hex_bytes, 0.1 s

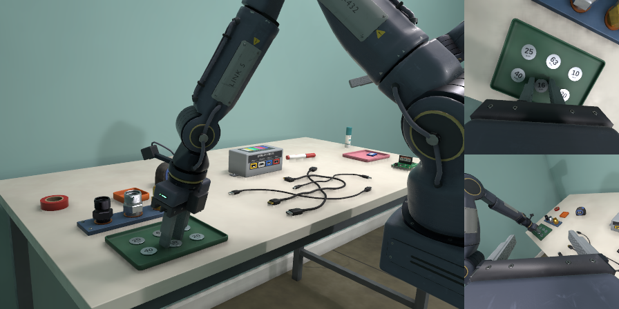R 320 -2 926, -94 26 -24, -13 38 91, 110. L -106 316 679, -22 97 13, 51 0 86, 29. Camera 1136, 1 22 98, 100 -3 0

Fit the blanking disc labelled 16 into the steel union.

80080080080080080000082E8027857FA7E880EFE1
